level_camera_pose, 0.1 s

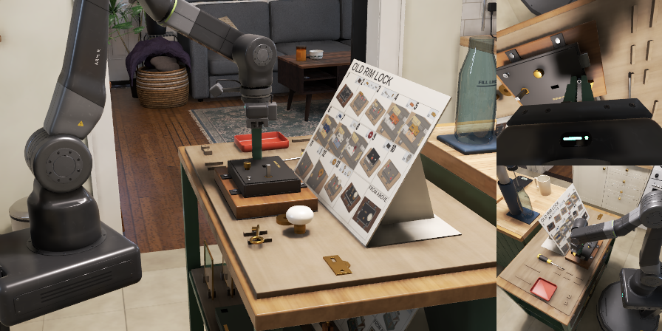R 9 455 1464, 0 100 -1, -4 1 100, 8. Base. Camera 542, -1 31 95, 100 2 0
R502614616500600499496501600008 B500500500

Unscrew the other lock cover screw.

R502614616500600500496500600000
